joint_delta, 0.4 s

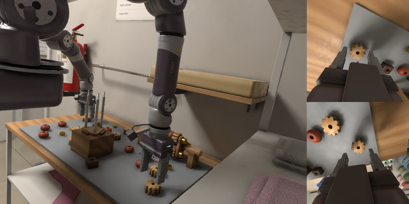R joints 20 47 34 98 -1 1 -10, 364 -297 77, 0 0 -100, -16 -99 0, 65. L joints 20 85 7 45 2 36 -9, 588 373 50, 13 2 -99, 21 -98 1, 65. Torso joints 866. Base. Camera -109 -621 405, 78 59 -19, 62 -77 14

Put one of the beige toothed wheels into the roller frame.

R505586498420492497503500 L500544489464500500500500 B500500500
